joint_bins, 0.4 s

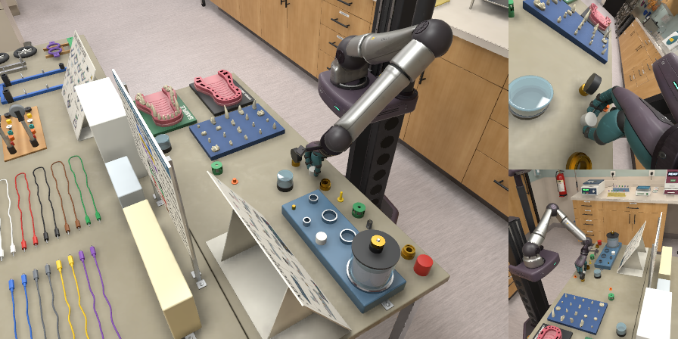R joints -95 61 -52 109 26 62 123, 303 216 21, 0 0 -100, -6 -100 0, 25, tips 15 24 125, 24 65 126, 6 63 126, -10 40 66, -21 39 60. Torso joints 678. Base. Camera 792 1080 923, -23 -70 -67, -94 35 -5

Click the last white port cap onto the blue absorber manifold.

127 126 126 128 127 129 128 21 129 143 124 127 125 126 127 125 126 128 128 126 128 128 126 128 128 128 128
